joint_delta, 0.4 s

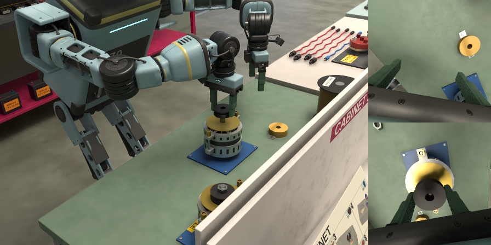R joints 108 5 -78 73 79 -99 -24, 543 11 164, 0 -1 -100, -100 -1 0, 57. L joints 117 52 -94 104 -90 88 -80, 502 271 153, 0 1 -100, 73 -68 -1, 110. Torso joints 410. Base. Camera 1195 -890 784, -58 64 -51, 76 65 -5

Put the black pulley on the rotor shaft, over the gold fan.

R487499494495490512496490 L500499500498500500499500 B500500500
